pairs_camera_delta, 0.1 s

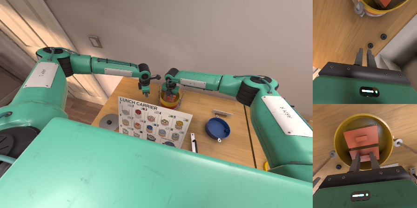R 94 -49 782, 1 55 83, 93 31 -21, 29. L -73 -70 766, 0 54 84, 13 83 -54, 13. Base. Camera 739, 0 -54 -84

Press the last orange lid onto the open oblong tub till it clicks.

R: position x=+2 y=+3 z=+1 rotation rx=+1.4 ry=-0.2 rz=+0.2 grip=-10 | L: position x=+0 y=+0 z=+0 | base forward=+0 left=+0 turn_left=+0.0
